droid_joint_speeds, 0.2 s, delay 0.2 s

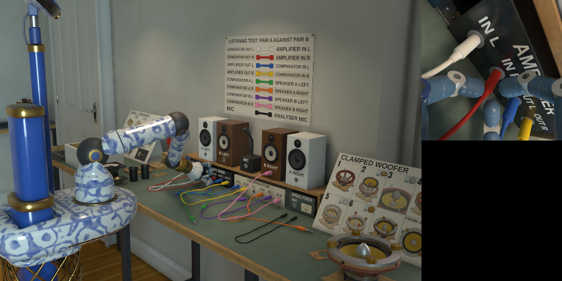R joints 16 72 48 97 27 -55 4, 730 152 35, 87 0 -49, 24 -87 44, 18, tips 0 -17 133, 15 9 133, -14 8 132. Torso joints 528. Base. Camera -594 -1432 642, 63 75 -20, 77 -64 0

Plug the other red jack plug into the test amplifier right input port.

[0.21, -0.23, 0.18, 0.28, 0.43, -0.07, -0.15, 0.82, 0.000, 0.000, 0.000, 0.000, 0.000, 0.000, 0.013, -0.006, 0.000, -0.001, -0.002, 0.000, 0.00]
